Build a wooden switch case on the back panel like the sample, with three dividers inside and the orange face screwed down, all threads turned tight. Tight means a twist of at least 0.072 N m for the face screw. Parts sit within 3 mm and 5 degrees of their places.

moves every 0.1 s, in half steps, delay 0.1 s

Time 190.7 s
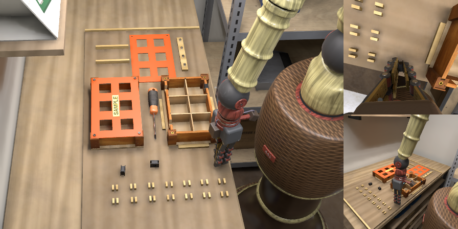C549 R547793465500600499462500592012e584627483

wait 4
R502496502
hold
hold
hold
R502476504
R502450504
R502434502
R502430504500498500500
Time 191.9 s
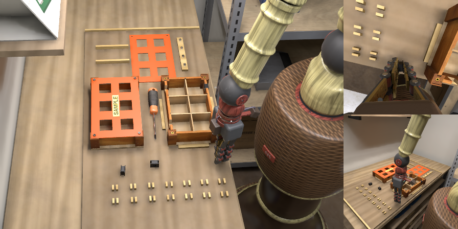C549 R547786465499600499462500592012e591622486

R499434514500488500500
R498444528502472502500
R495462550502446506500
R494478566501426510500
R496488568501424512500
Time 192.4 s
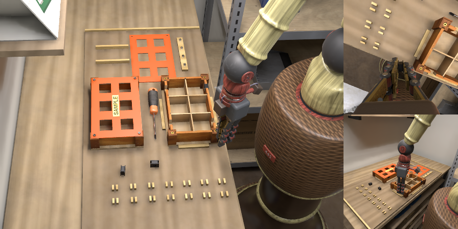C549 R547772473496600499436499577012e604615495

R496494562501430510500
R496498558499434510500
R495498554497438508500e503498520
R497498552497442508500
R497502548497444508500
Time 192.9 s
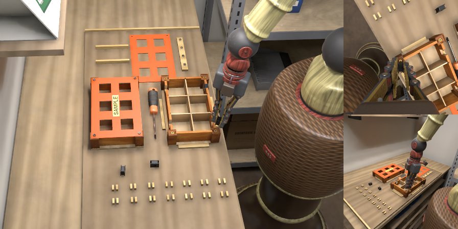C549 R545771489490599492403492524012e608614501

R499512540498452506500
R500522530498464504500
R499530516500480502500
R499526508
R502514502
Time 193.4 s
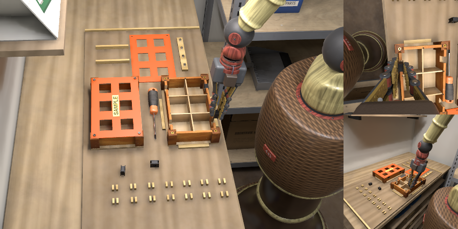C549 R545777497490598486401489492012e604619504

hold
hold
hold
hold
hold
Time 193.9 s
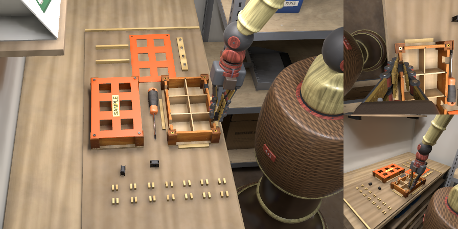C549 R545778497489599487401488492012e604619504

hold
hold
R502502500
R502506500500500502500
R500508500
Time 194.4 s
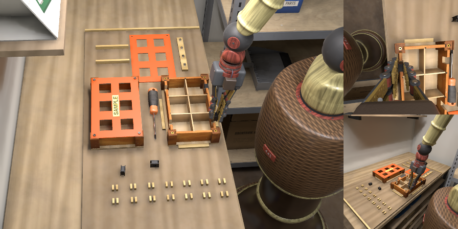C549 R545779497489598487401488492012e604620504

R500506500
R500502502
R498500502
R498500504502500498500e502508498
R500500504504500496500e494506496
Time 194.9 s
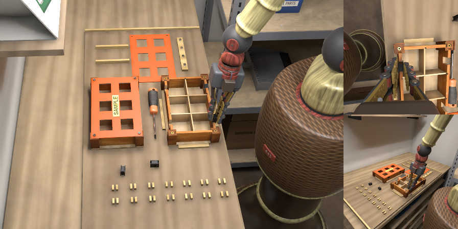C549 R544781497489599487401488492012e603622504

R502500500508500493500e478500493
R500500498513500489500
R500504496515500487500
R500502496515500489500
R500500498510500495500
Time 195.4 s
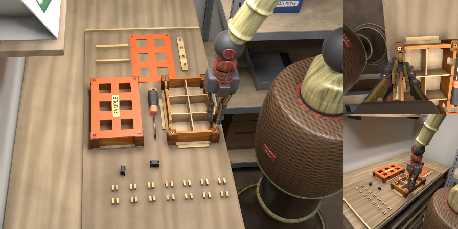C549 R543782496499600498400499491012e595621501

hold
R504496502
hold
hold
hold
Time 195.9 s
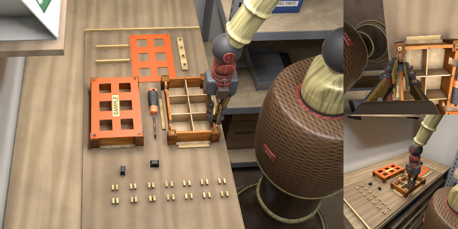C549 R543782496499600500400499491012e595621501

R502504500500500498500
R502512500
R502512500
R502508500
R502504502
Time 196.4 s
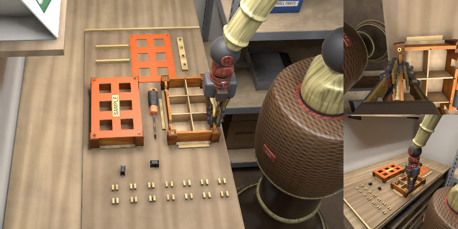C549 R543785496501600500400501491012e592623500

R502504502
hold
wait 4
R504498500500500500515
hold
hold
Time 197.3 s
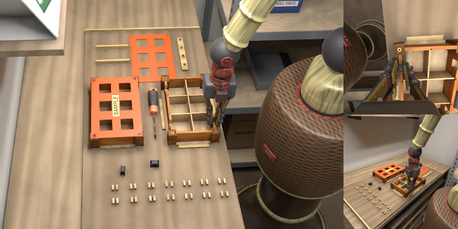C549 R543785496500600500400500491012e591623500

hold
R502498500
hold
R502494500
R502480500
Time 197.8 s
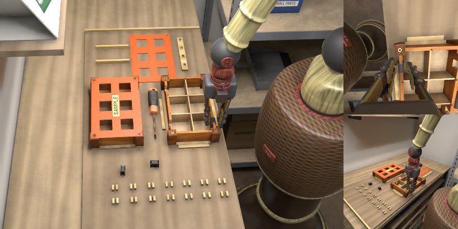C549 R544785496501600500400501491028e591623500

R502466502
R502460502
R502464500
R500478500
hold
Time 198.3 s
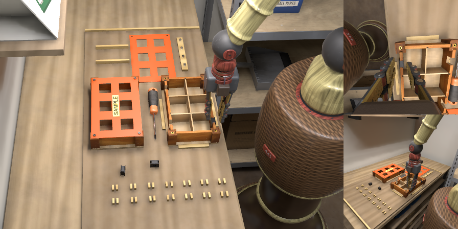C549 R544777496500600500400500491028e599619501

hold
hold
hold
hold
R504496502
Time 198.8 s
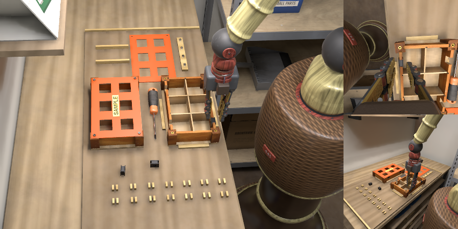C549 R544777496500600500400500491028e598619501

hold
hold
hold
R487490489500516500500
R470480474500534500500
R451472459500554500500
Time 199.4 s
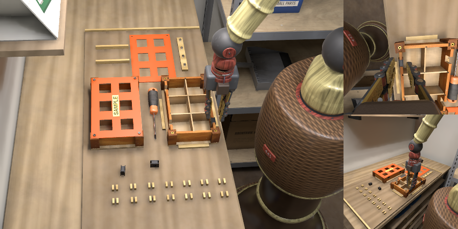C549 R540775494500600500400500504028e598619500

R437470450500568500500
R427472443498574502500
R426478441498576502500
R424490439500580500500
R422506437500584500500
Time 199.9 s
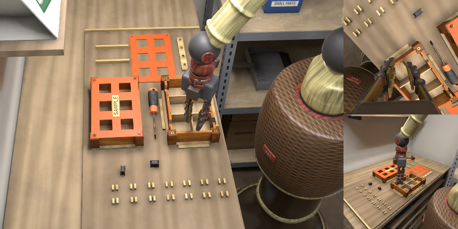C549 R523770480500600500421500561028e587621494

R422524437498582502500
R428538441498576502500
R437546450498570502500
R447548459498560504500
R464542472498540504500
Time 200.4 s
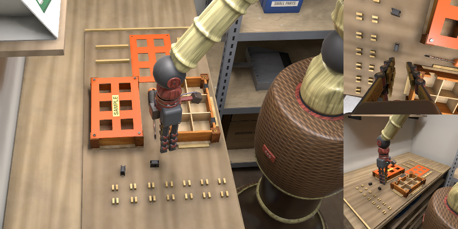C549 R503779464501600500480500598028e568633485

R483534485500522502500
R496518496
R500504502498502502500
hold
R502496502
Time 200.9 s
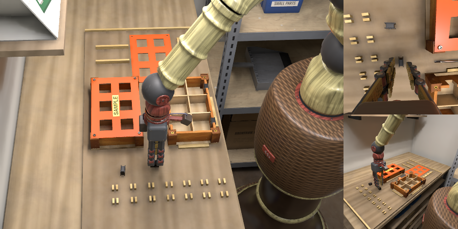C549 R499786461500600499495501600028e564637483

R502500500
R500512500
R500526500500502500500
R502532502
R502528502
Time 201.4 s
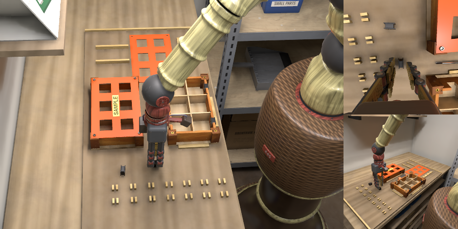C549 R498791460500600499496501600028e562640482

R502514502
hold
hold
R502496500500500500472
hold
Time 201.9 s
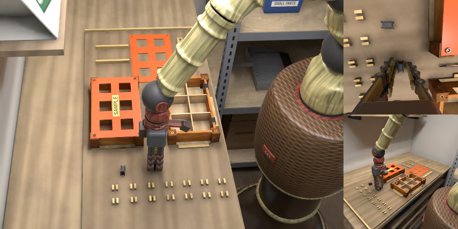C549 R498793461500600499496501600028e561641482

hold
R502498502
hold
hold
hold
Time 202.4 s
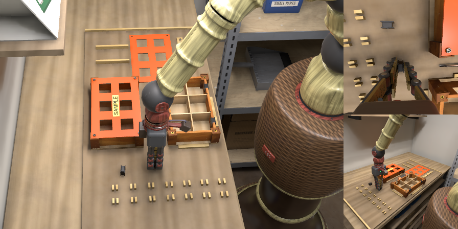C549 R498793461500600499496501600013e560641482

hold
hold
hold
R502474500
R502452500
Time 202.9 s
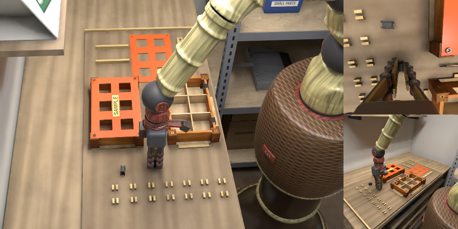C549 R498792461500600499496501600012e561640482

R502434502
R504432504500502500500
R503434510502510500500
R507444520504524500500
R512460537506550502500
